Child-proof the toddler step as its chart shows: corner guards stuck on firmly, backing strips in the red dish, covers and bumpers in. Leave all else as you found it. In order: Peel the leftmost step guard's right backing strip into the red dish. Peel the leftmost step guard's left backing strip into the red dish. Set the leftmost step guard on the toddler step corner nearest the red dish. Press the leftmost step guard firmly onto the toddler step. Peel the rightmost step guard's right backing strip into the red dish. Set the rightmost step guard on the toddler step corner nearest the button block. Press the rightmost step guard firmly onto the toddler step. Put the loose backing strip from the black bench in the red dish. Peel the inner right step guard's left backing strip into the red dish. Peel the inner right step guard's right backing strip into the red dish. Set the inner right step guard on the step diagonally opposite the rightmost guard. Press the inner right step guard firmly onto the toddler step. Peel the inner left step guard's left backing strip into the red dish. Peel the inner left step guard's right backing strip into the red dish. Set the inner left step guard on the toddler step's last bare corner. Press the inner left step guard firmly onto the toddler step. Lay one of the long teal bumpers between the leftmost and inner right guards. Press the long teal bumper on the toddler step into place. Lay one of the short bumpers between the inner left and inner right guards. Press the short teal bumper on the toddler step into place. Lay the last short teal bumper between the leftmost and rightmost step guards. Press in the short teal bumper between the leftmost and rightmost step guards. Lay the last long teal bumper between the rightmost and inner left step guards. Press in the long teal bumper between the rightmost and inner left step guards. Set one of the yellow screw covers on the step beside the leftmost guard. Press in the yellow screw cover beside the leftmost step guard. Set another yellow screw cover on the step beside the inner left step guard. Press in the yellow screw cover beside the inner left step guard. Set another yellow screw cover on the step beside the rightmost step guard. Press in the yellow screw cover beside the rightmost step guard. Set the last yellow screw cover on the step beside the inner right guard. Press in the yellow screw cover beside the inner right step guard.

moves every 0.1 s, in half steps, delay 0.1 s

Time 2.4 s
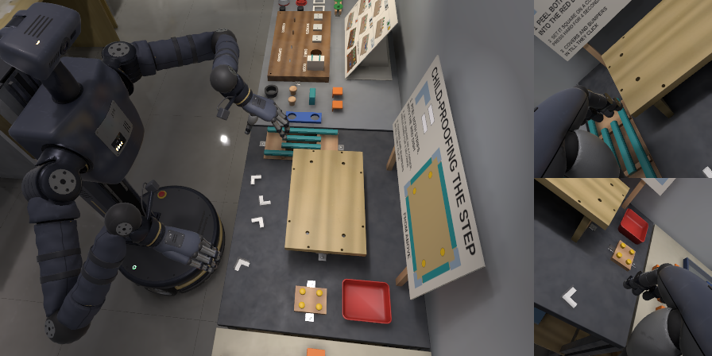C558 R435708325500600500598500482096t515488623i521606624m504606625r487607622l472604602e364707284 L481706419500600500402500518096t515512623i521394624m504394625r487393622l472396602e447683500

hold
R500494500 L500494500
R500482500e500482500 L500480500e500482500
R500464500e500464500 L500464500e500464500
R498450501e502454499 L498452501e500454500
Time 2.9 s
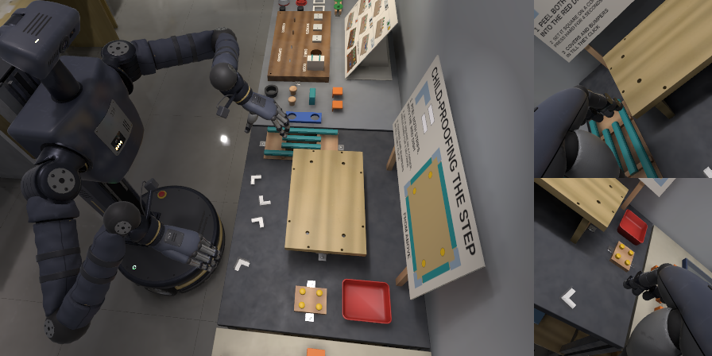C558 R435705325500600500598500482096t515488623i521606624m504606625r487607622l472604602e364706284 L481703419500600500402500518096t515512623i521394624m504394625r487393622l472396602e447682500

R498448501e506454498 L498450501e502454499
R500456500e504458499 L500454500e500458500
R502462499e500462500 L502462499e500462500
R500466500e496464501 L500466500e498464501
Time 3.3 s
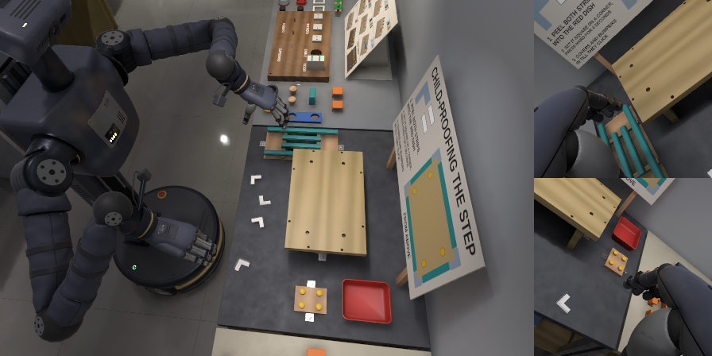C558 R435695325500600500598500482096t515488623i521606624m504606625r487607622l472604602e365696284 L481693419500600500402500518096t515512623i521394624m504394625r487393622l472396602e447672499

R500474500e490468501 L498474501e499468502
hold
hold
L502502499
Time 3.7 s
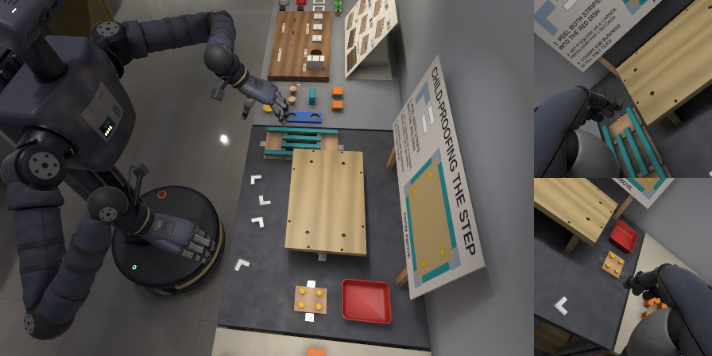C558 R435691325500600500598500482096t515488623i521606624m504606625r487607622l472604602e364690284 L481689419500600500402500518096t515512623i521394624m504394625r487393622l472396602e447666500

hold
hold
B500500498
B502500489
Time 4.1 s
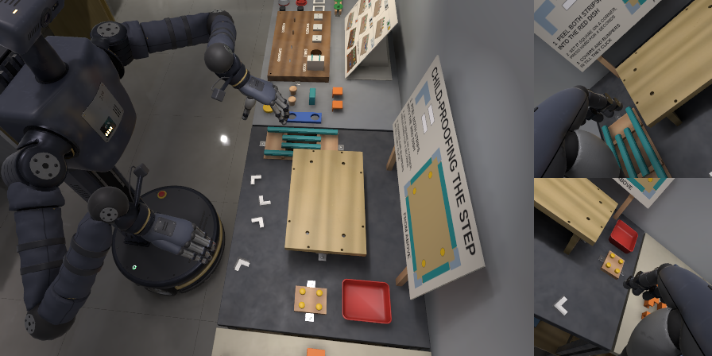C558 R435691325500600500598500482096t515488623i521606624m504606625r487607622l472604602e364690284 L481689419500600500402500518096t515512623i521394624m504394625r487393622l472396602e447666500

B504500475
R499502498 B507500459
R499502496 L501500496 B509500446
B511499436
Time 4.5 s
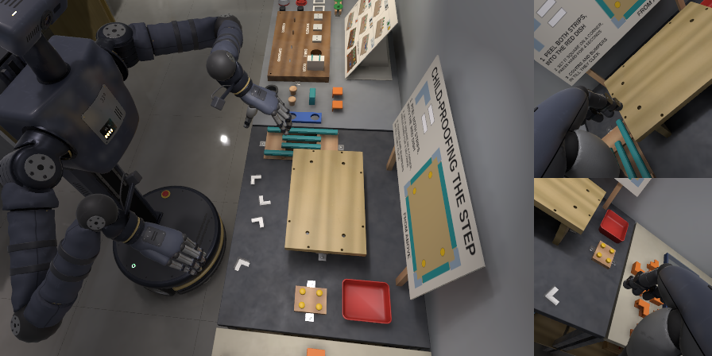C558 R429691317500600500596500474096t515488623i521606624m504606625r487607622l472604602e357690283 L483689407500600500404500526096t515512623i521394624m504394625r487393622l472396602e454666492

L499500496 B511499430
R498500499 B512499427
B512499426
B512499428
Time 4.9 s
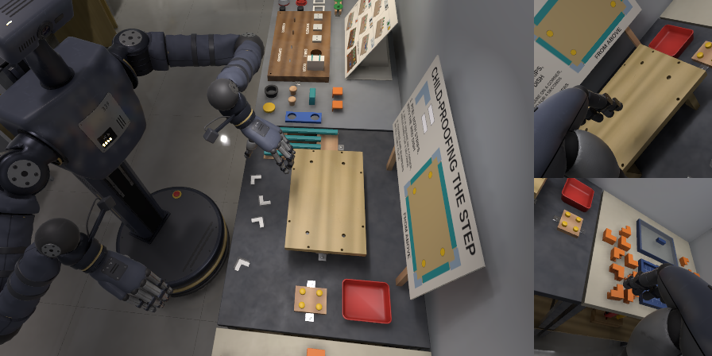C558 R408691298500600500587500452096t515488623i521606624m504606625r487607622l472604602e327690282 L482689372500600500412500548096t515512623i521394624m504394625r487393622l472396602e475666460

B511499434
B510499443
R501498502 B508500454
B505500468
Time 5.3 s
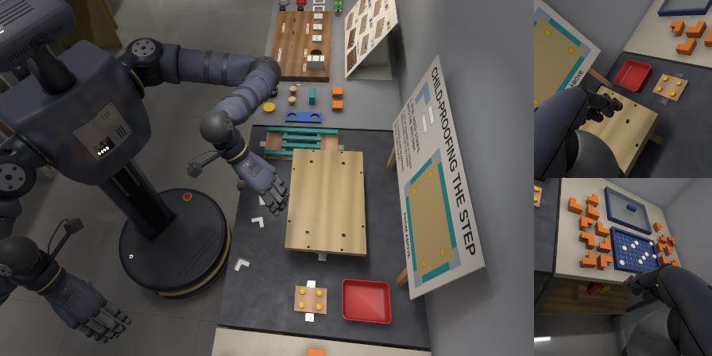C558 R392691288500600500579500438096t515488623i521606624m504606625r487607622l472604602e312690285 L477689349500600500421500562096t515512623i521394624m504394625r487393622l472396602e483666440

R503498503 L501498504 B503500483
L502498506 B504500499
B512500517
B525501536
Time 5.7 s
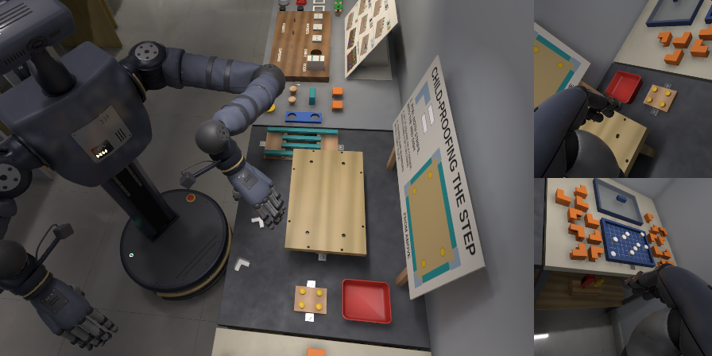C558 R389691286500600500576500435096t515488623i521606624m504606625r487607622l472604602e306690287 L476688344500600500424500565096t515512623i521394624m504394625r487393622l472396602e486666431

R510502497 L508504500 B536502552
B544502562
R508502500 B547503564
B545502563
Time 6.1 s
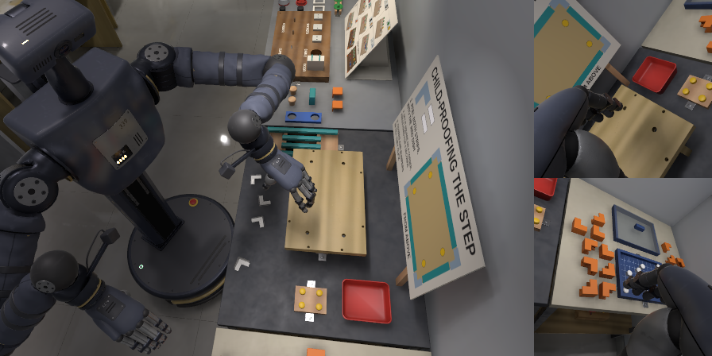C558 R421691283500600500585500448096t515488623i521606624m504606625r487607622l472604602e335690273 L498689354500600500415500552096t515512623i521394624m504394625r487393622l472396602e493666441

L497498503 B538502554
B529501540
R494498502 B516501523
hold
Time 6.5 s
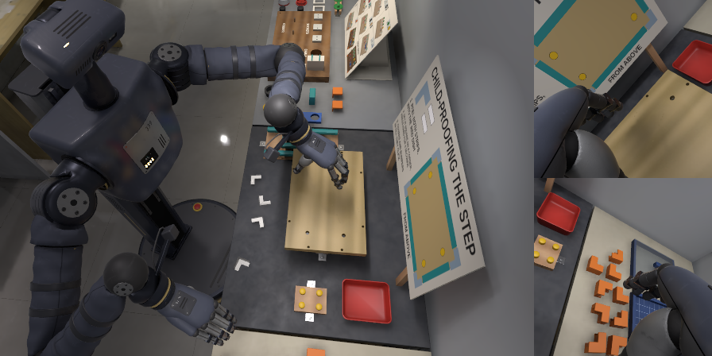C558 R452691285500600500592500461096t515488623i521606624m504606625r487607622l472604602e371690261 L517689367500600500408500539096t515512623i521394624m504394625r487393622l472396602e500666453

R489496499 L491496499
hold
hold
hold
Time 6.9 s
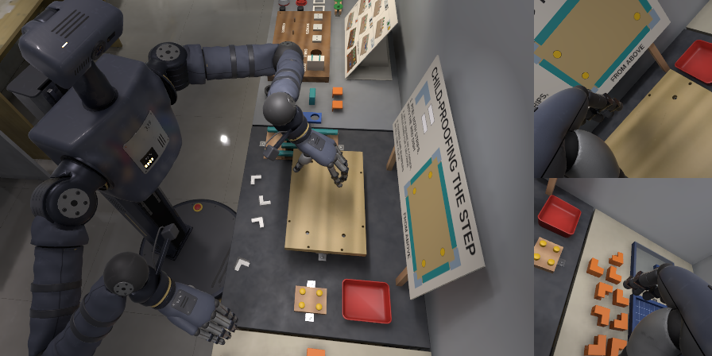C558 R451690285500600500592500461096t515488623i521606624m504606625r487607622l472604602e373690261 L516689367500600500408500539096t515512623i521394624m504394625r487393622l472396602e501666454

R502502501
L498498501
hold
hold
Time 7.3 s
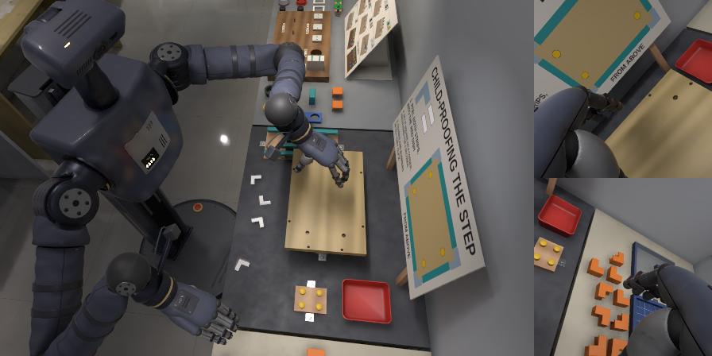C558 R451691285500600500592500461096t515488623i521606624m504606625r487607622l472604602e373690261 L517689367500600500408500539096t515512623i521394624m504394625r487393622l472396602e501666454

hold
hold
Ri499500500m500493500r500499500
Ri497500500m500467494r500480501l501492504
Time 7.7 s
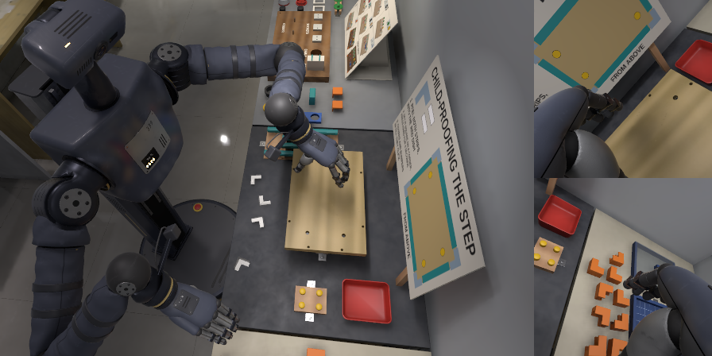C558 R451691285500600500592500461096t515488623i521606624m504606625r487607622l472604602e373690261 L517689367500600500408500539096t515512623i521394624m504394625r487393622l472396602e501666453

Ri495500500m501444473r501448487l503463506
Ri495500500m502448457r502437457l507439486
Rm501471460r502457447l506445457
Rr502485460l505473453
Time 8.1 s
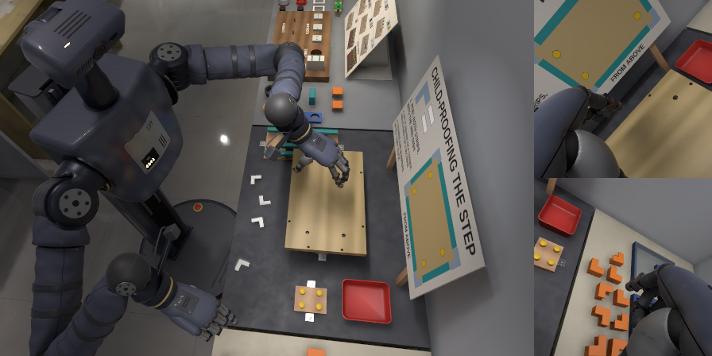C558 R451691285500600500592500461073t515488623i516605624m505547592r489545595l475553601e373690261 L517689367500600500408500539096t515512623i521394624m504394625r487393622l472396602e501666453

Rm501497491r501498486
Rm501500494r500500498l500501491
Rr500500498l500500498
Rr500500498l500500498
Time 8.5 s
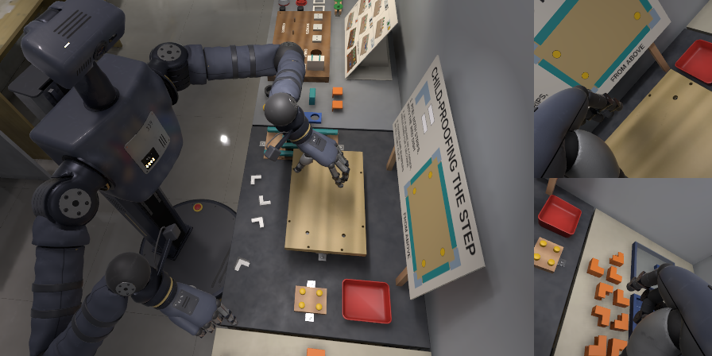C558 R451691285500600500592500461072t515488623i515605624m506544575r490540569l479539561e373690261 L517689367500600500408500539096t515512623i521394624m504394625r487393622l472396602e501666453

Rr500500498l500500499 Li501500500r500511501l500502501
Rr500500498 Li502500500m501500500r500542494l502524507
Li502500500m502500500r502564467l506554496
Lr503552448l507562468
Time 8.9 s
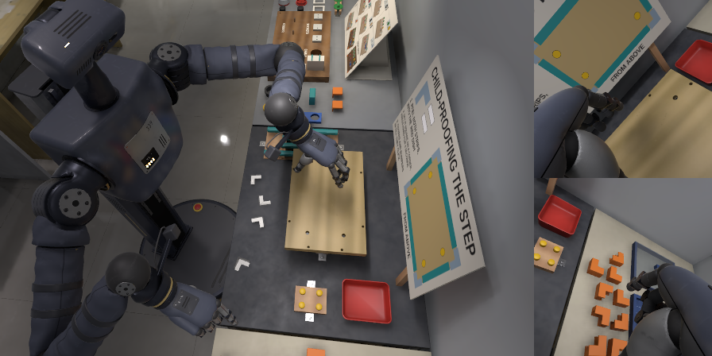C558 R451691285500600500592500461072t515488623i515605624m507544574r490540567l479539560e373690261 L517689367500600500408500539096t515512623i522395624m504394625r487421620l473410608e501666453

Lr502524453l504539454
Li501500500l502513465
Ll500500485
Lr500500498l501500497
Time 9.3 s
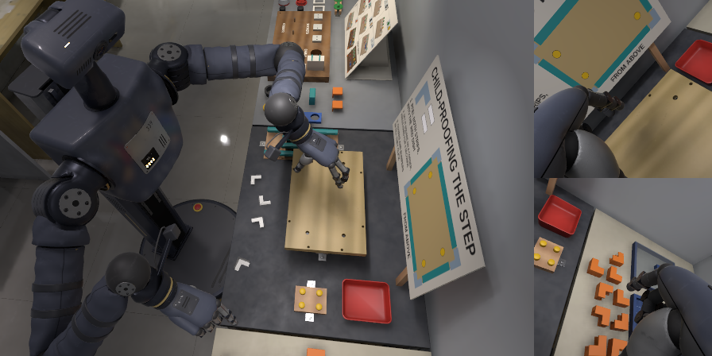C558 R451691285500600500592500461072t515488623i515605624m507544574r490540566l479539560e373690261 L517689367500600500408500539096t515512623i524395624m506394625r490460568l478462565e501666453

Lr500500498l501500498
Ll501500498
hold
Ll500500498
hold
Lt500499500i500501500m500501500l500499499
L495506504506508498500t500491501i500512501m500509500l500499499
L486514509514522498500t500488501i500515501m500512500
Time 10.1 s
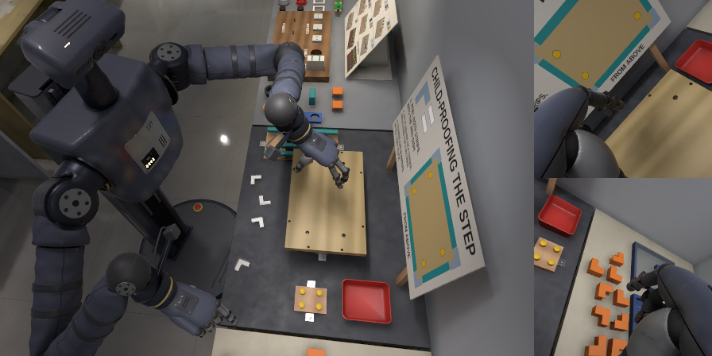C558 R451691285500600500592500461072t515488623i515605624m507544574r490540566l479539560e373690261 L517689367500600500408500539096t515512623i524396625m506394625r490460566l479461560e501666454

L476524518525540499500t500486501i500514500m500512500
L468532525535558498500t500489500i500512500m500512500
L463538530541568496500t500490500i500512500m500512500
L464540534542572495500t500488500i500513500m500512500
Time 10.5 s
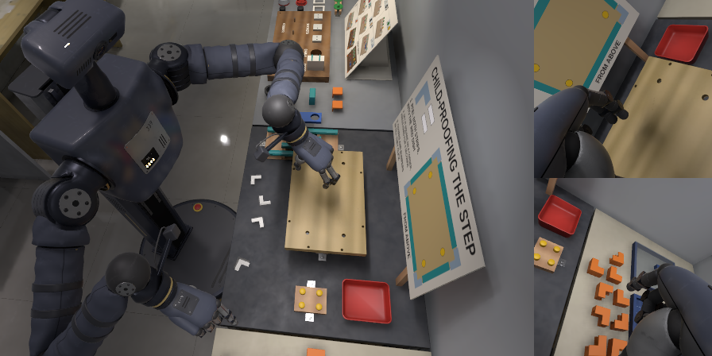C558 R451691285500600500592500461072t515488623i515605624m507544574r490540566l479539560e373690261 L512694371504599517422493562072t515497624i524412625m506408625r490460566l478461560e500666456

L465538536541574498500t500487500i500512500m500512500
L465538536541574498500t500489500i500512500m500512500
L465538536539574498500t500490500i500505500m500512500e497494518
L465536536538576501500t500491500i500505500m500505500e497494518
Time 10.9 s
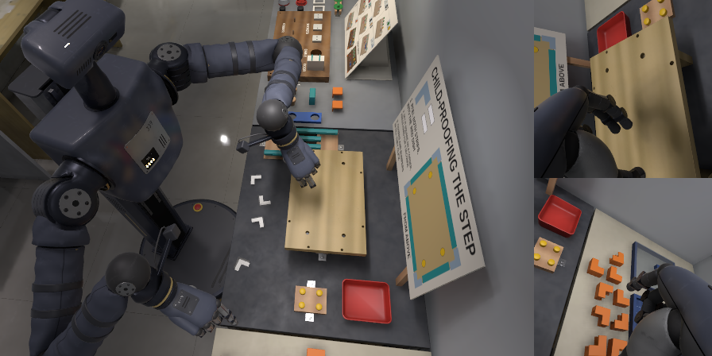C558 R451691285500600500592500461072t515488623i515605624m507544574r490540566l479539560e373690261 L505702379522589539463471588043t515483624i524428625m506424625r490460566l478461560e500665459

L467534537537576503500t500497500m500505500e496496516
L467536535535576506500t500497500e497500511
L467536535531578507500t500496499i500502499m500503499e495502516
L467536535530578510500t501485496i499507498m500507497r500500498l501500498
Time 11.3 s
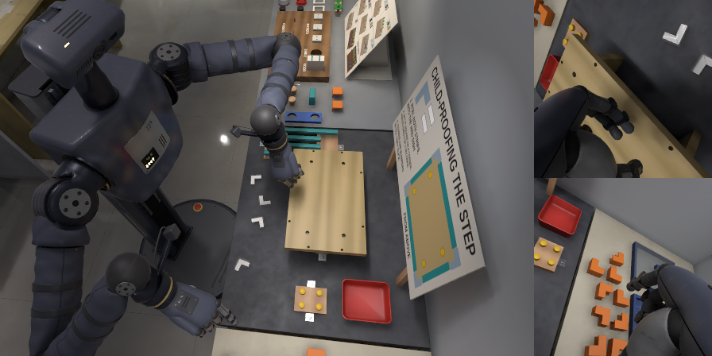C558 R451691285500600500592500461072t515488623i515605624m507544574r490540566l479539560e373690261 L498710388547577542519444581029t515476624i524433625m506432625r490460566l478461560e499665463

L466536533530578510500t500496499i500502499m500502499r501500500l501500500
L464536532529578512500t501491498i499505499m500505499r500500498l500500498
L462538533526578517500t499507502i500496501m501497502r500500501l500500501
L460540533525578520500
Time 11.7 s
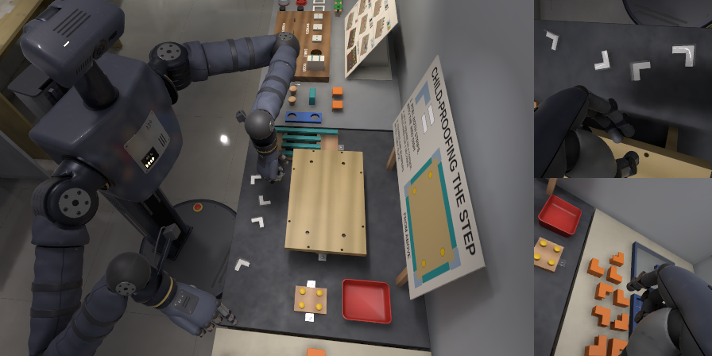C558 R451691286500600500592500461072t515488623i515605624m507544574r490540566l479539560e373690261 L492717394561574529557434549017t516468623i523437624m506436624r490460565l479461559e498666465

L456540532521580521500
L453540531518580524500r500500501
L449544530517578528500
L446546529514576531500
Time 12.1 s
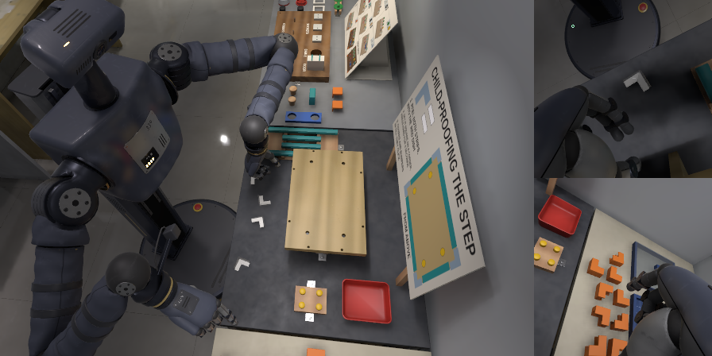C558 R451691285500600500592500461072t515488623i515605624m507544574r490540566l479539560e373690261 L483725400559581505581441497025t515473624i523433625m507433625r490460566l479461559e497669467

L442548530510576533500e494518506
L438552530507574536500e495516506
L445554525506562532500e494524502
L460550519504544526500
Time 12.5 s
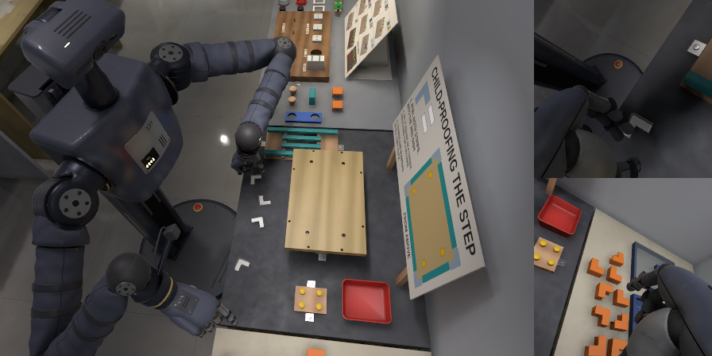C558 R451691285500600500592500461072t515488623i515605624m507544574r490540566l479539560e373690261 L470736405535592485577462448026t515474624i523433625m507433625r490460566l479461560e495673469

L476536510501524516500
L490516503
hold
hold
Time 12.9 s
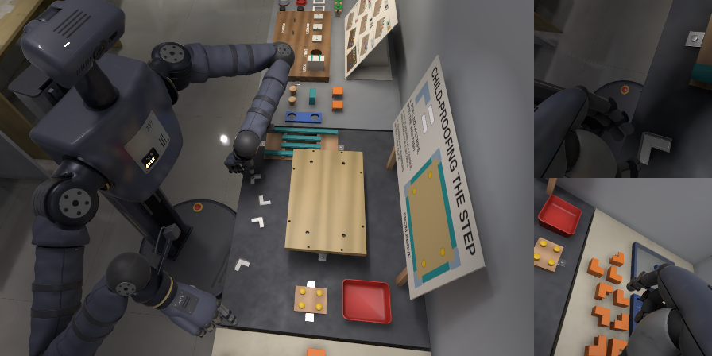C558 R451691285500600500592500461072t515488623i515605624m507544574r490540566l479539560e373690261 L463744408519596480568473432026t515474624i523433625m507433625r490460566l479461560e494677469

hold
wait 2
L509522510
L515542516500502500500
L512546513
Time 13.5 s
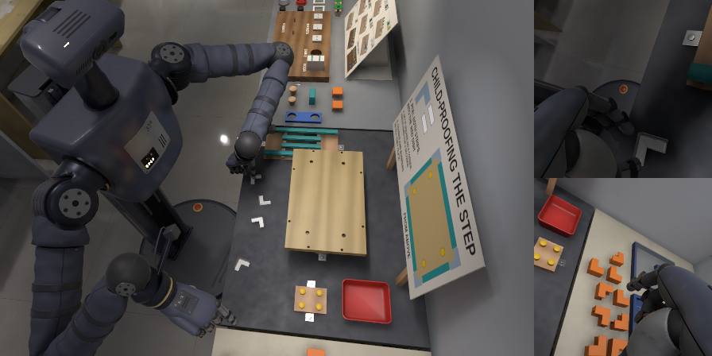C558 R451691285500600500592500461072t515488623i515605624m507544574r490540566l479539560e373690261 L464747409519596480568472432026t515474624i523433625m507433625r490460566l479461560e494677470

L506536506
L501520502
hold
hold
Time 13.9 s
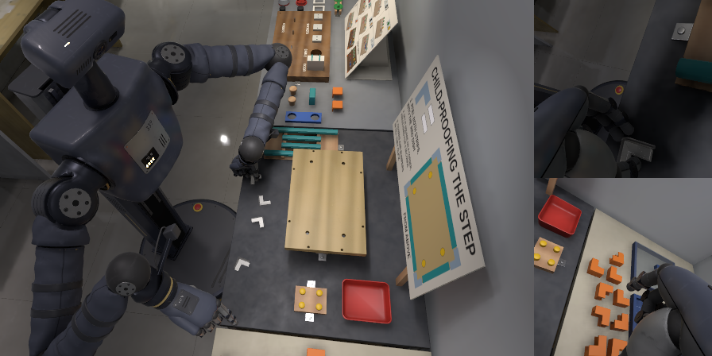C558 R451691285500600500592500461072t515488623i515605624m507544574r490540566l479539560e373690261 L466753410519596480567473431025t515474624i523434625m507433625r490460566l479461560e492680471

Lt500496500i500502501m500504500
Lt500490500i500509501m500505500
Lt500492500
Lt500499500i500505500m500505500
Lt501495499i500502499m499502499
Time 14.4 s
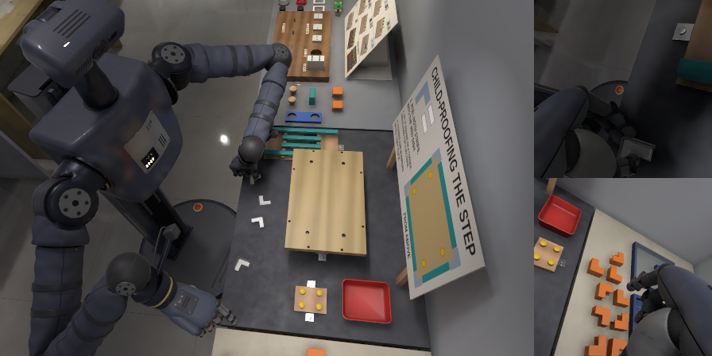C558 R451691285500600500592500461072t515488623i515605624m507544574r490540566l479539560e373690261 L465753410519596480567473431017t514469625i524439626m507437625r490460566l479461560e492680471

Lt502487496i499505498m499505498r500499498l500500498
Lt503479493i499507497m499507497r500500497l501500497
Lt503479492i498509496m500508496
Lt502479493i498510496m500509496r500500497l501499497
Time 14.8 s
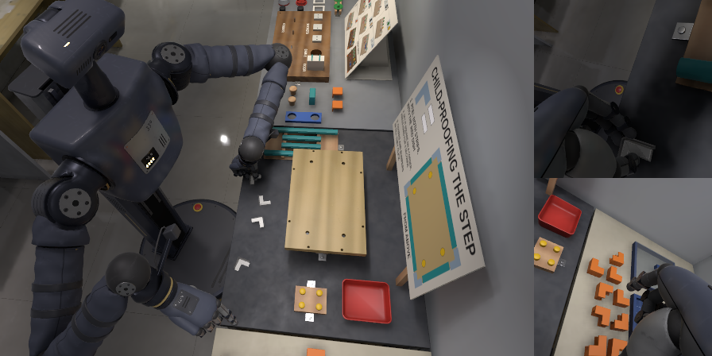C558 R451691285500600500592500461072t515488623i515605624m507544574r490540566l479539560e373690261 L466753410519596480567473431014t515468624i524440626m506439625r490459564l479461558e492680471

Lt502481493i498511496r500500497
Lm500510496l500500498
Lt502481494r500500497l500500498
hold
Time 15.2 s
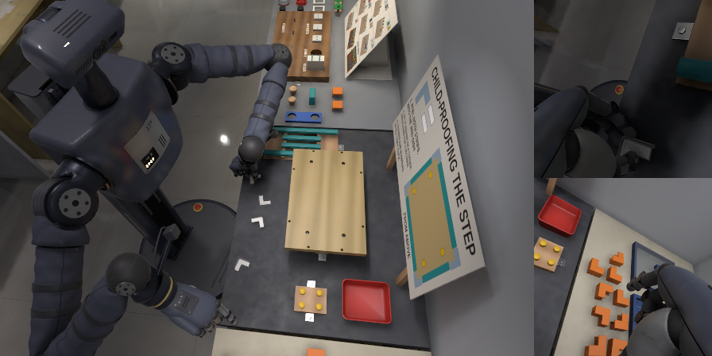C558 R451691285500600500592500461072t515488623i515605624m507544574r490540566l479539560e373690261 L465753410519596480567473431013t515467624i524440625m506439625r490460561l479460555e492680471

Lr500499497l500499498
Lt502483494i498509497m499509496l500499498
Lt502482494i498510497r500499498
Lt502481494m500510496l500499498
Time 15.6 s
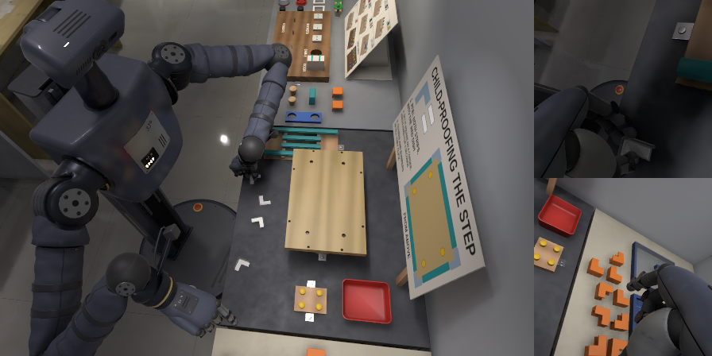C558 R451691285500600500592500461072t515488623i515605624m507544574r490540566l479539560e373690261 L465753410519596480567473432013t515467624i524440625m506439625r490459558l479459553e492680471

Lt502481493m500509496r499499499
Li498511496
hold
Li497511496r500499499
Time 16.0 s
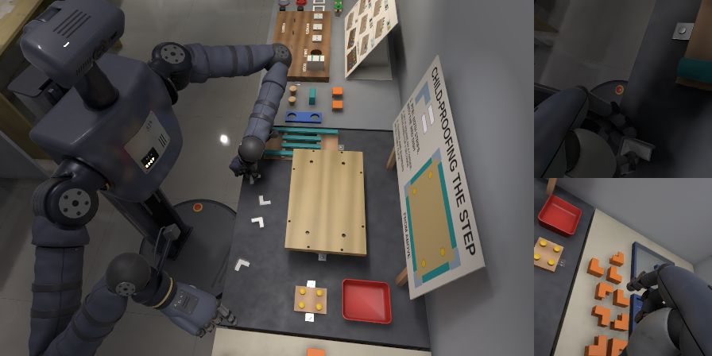C558 R451691285500600500592500461072t515488623i515605624m507544574r490540566l479539560e373690261 L465753410519596480567473432012t515467624i525440625m506439625r490458557l478458551e492680471

hold
hold
hold
hold
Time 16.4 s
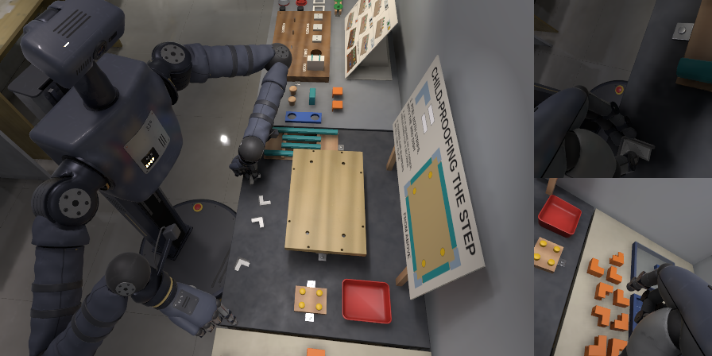C558 R451691285500600500592500461072t515488623i515605624m507544574r490540566l479539560e373690261 L465753410519596480567473431012t514467624i524440625m506439625r490457556l478458551e492680471

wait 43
Lt504482494i498512496r500499500
hold
hold
hold
hold
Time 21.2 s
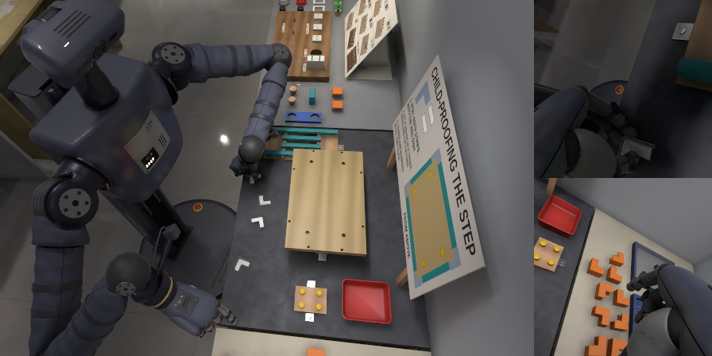C558 R451691285500600500592500461072t515488623i515605624m507544574r490540566l479539560e373690261 L465753410519596480567473431012t515467624i524440626m506439625r490457556l478458551e492680471

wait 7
Lt502482493i497513495
hold
hold
hold
hold
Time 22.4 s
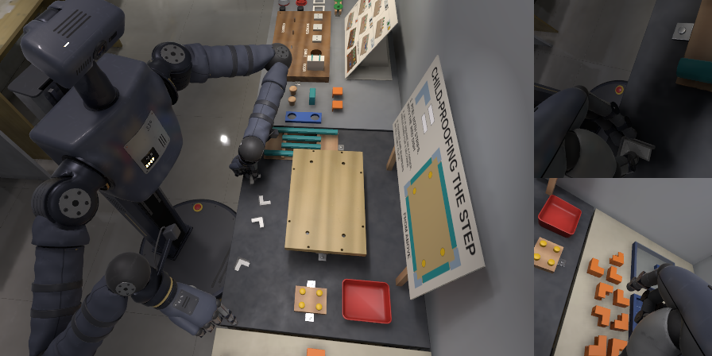C558 R451691285500600500592500461072t515488623i515605624m507544574r490540566l479539560e373690261 L465753410519596480567473431012t514467624i524441625m506439625r490457556l478458551e492680471

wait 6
R519506509511508495500t500505502i500489502e506494498 L501480498501496498500
R544514520524518489500t500512502i500483502e520508502 L506456494501490496500
R571520528539532484500t500511501i500484501e545538518 L518434476500470487500
R594526534550542478500t500512500i500489500 L531424457497448478500
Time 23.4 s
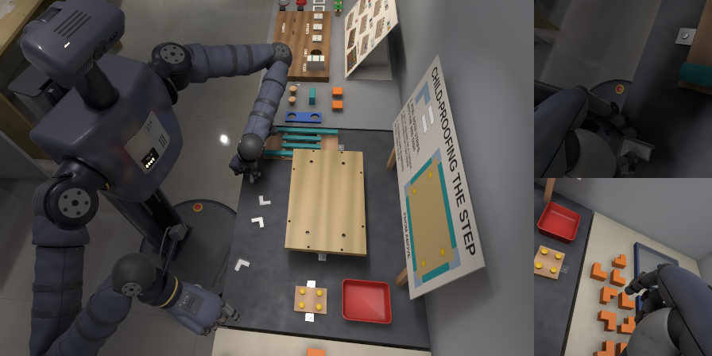C558 R455692288504600508590500456062t515493624i515596626m507544574r490540566l479539560e374690261 L466749410521596481569472434012t514467624i524441625m506439625r490457556l478458551e493678471

R609530534556548479500t500509500i500489500 L539426444496432474500
R614532530559550480500t500511500i500488500 L543432441496424474500
R617532520555550481500t500511500i500489500 L544440438494422475500e520474456
R617534514553550482500t500510500i500488500 L548446437491420478500e517474459
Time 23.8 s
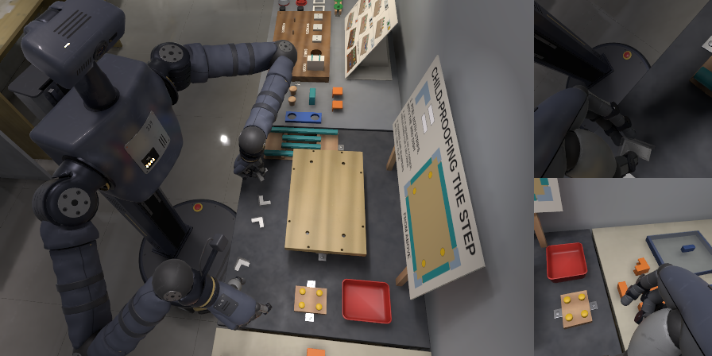C558 R478697296526588541571511430041t515506625i515580626m507544574r490540566l479539560e389704270 L474733399543590495585457470012t514467624i524441625m506439625r490457556l478458551e497673465

R617534508549548483500t500510500i500487500 L550452437488420481500e514476464
R618536502545548484500t500509500i501487500 L550456439486420483500e511484467
R618536497539544484500t500510500i500494500 L550460439486420488500e509488468
R618536495536542483500t500511500i500495500 L550462439483418491500e507488469
